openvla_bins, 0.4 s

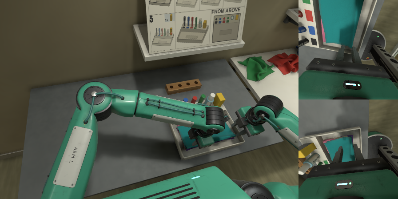R 392 134 795, -9 50 86, 26 85 -47, 36. L 188 171 755, -8 51 86, 25 84 -47, 23. Base. Camera 1601, 6 -57 -82

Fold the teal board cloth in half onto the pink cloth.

128 112 112 125 129 127 92 128 113 112 125 128 127 93 128 128 128
